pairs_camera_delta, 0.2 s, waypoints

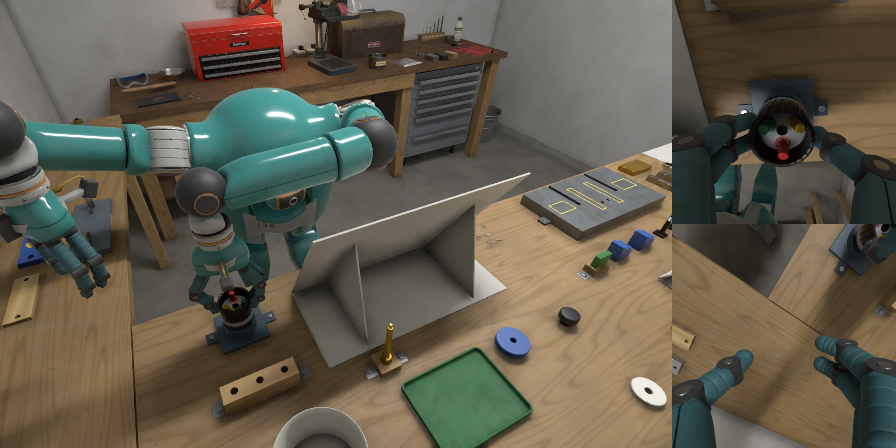R -392 77 556, 1 78 62, 88 29 -37, 59, tips 0 -39 146, 12 38 147, -12 37 147. L -186 141 668, 2 79 61, -94 22 -26, 49, tips 0 32 144, 12 -33 146, -12 -34 145. Base. Camera 603, -1 -78 -62

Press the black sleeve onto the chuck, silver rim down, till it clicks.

R: position x=+0 y=+1 z=-1 grip=+1 thumb thumb_x=+0 thumb_y=+0 thumb_z=+0 index index_x=+0 index_y=+0 index_z=+0 middle middle_x=+0 middle_y=+0 middle_z=+0 | L: position x=+0 y=-2 z=+1 rotation rx=+0.5 ry=+0.0 rz=+0.2 grip=-15 thumb thumb_x=+0 thumb_y=-37 thumb_z=-16 index index_x=+0 index_y=+32 index_z=-9 middle middle_x=+0 middle_y=+32 middle_z=-9 | base forward=+0 left=+0 turn_left=+0.0
